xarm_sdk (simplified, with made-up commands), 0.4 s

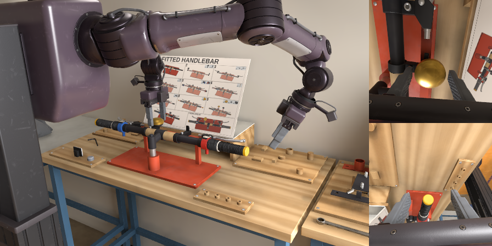R 445 -463 161, -13 49 -86, -97 -25 0, 70. L 498 19 138, 0 0 -100, 100 -3 0, 63. Base. Camera -479 -784 545, 78 54 -32, 55 -83 -5
right.set_servo_cartesian([444.9, -463.4, 160.6, -179.9, 30.2, -75.4])
right.set_gripper_position(544)
left.set_servo_cartesian([497.9, 19.1, 138.0, 179.8, 0.1, 88.0])
left.set_gripper_position(483)
base.move(0.0, 0.0, 0.0)

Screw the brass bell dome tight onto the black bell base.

right.set_servo_cartesian([444.5, -463.4, 160.3, -180.0, 30.2, -75.4])
left.set_servo_cartesian([497.8, 19.3, 137.4, 180.1, -0.2, 121.0])
left.set_gripper_position(174)
base.move(0.0, -0.1, 0.0)
